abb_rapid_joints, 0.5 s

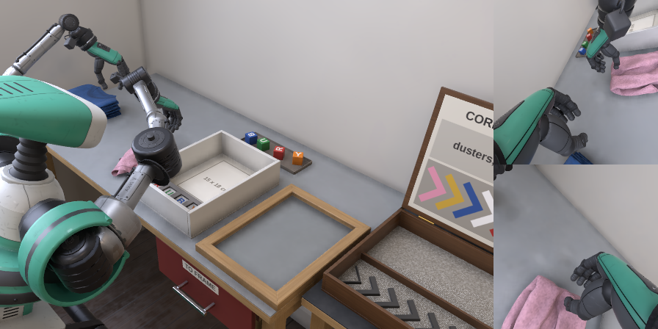R joints 124 -18 -90 50 -105 76 -121, 604 224 74, -7 0 -100, 98 21 -7, 29, tips 15 25 124, 21 69 125, 4 69 125, -12 69 122, -28 71 109. L joints 106 73 -53 81 102 -90 -28, 572 421 162, 0 0 -100, -78 63 0, 31, tips 15 -24 124, 21 -70 125, 4 -70 126, -12 -70 121, -28 -72 109. Torso joints 88. Base. Camera -164 -936 873, 58 59 -56, 72 -69 2
T_ROB_R: MoveAbsJ [124.1,-17.5,-90.5,50.5,-104.8,76.0,-121.1], vmax, fine, tool0;
T_ROB_R: g_MoveTo 28.8;
T_ROB_R: Set_thumb [15.4,24.8,124.2];
T_ROB_R: Set_index [20.9,68.7,125.1];
T_ROB_R: Set_middle [3.8,68.6,125.1];
T_ROB_R: Set_ring [-12.3,69.2,121.6];
T_ROB_R: Set_little [-27.5,71.0,108.9];
T_ROB_L: MoveAbsJ [105.6,73.1,-52.7,80.8,102.2,-89.9,-28.4], vmax, fine, tool0;
T_ROB_L: g_MoveTo 31.2;
T_ROB_L: Set_thumb [15.3,-23.6,124.3];
T_ROB_L: Set_index [20.9,-69.8,125.4];
T_ROB_L: Set_middle [4.1,-69.8,125.5];
T_ROB_L: Set_ring [-12.3,-70.1,121.3];
T_ROB_L: Set_little [-27.9,-71.7,109.2];
Set_torso [88.5];
Set_base [0.0,0.0,0.0];

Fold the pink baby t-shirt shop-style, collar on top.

T_ROB_R: MoveAbsJ [126.7,-6.1,-86.9,65.6,-103.1,74.3,-128.0], vmax, fine, tool0;
T_ROB_R: g_MoveTo 29.0;
T_ROB_R: Set_thumb [15.4,24.6,124.3];
T_ROB_R: Set_index [21.0,69.3,125.2];
T_ROB_R: Set_middle [3.8,68.4,125.0];
T_ROB_R: Set_ring [-12.3,69.3,121.2];
T_ROB_L: g_MoveTo 31.0;
T_ROB_L: Set_thumb [15.3,-23.7,124.3];
T_ROB_L: Set_index [20.9,-70.6,125.4];
T_ROB_L: Set_middle [3.9,-70.5,125.1];
T_ROB_L: Set_ring [-12.2,-70.2,121.3];
T_ROB_L: Set_little [-27.9,-71.8,109.2];
Set_base [-0.1,-0.2,0.0];
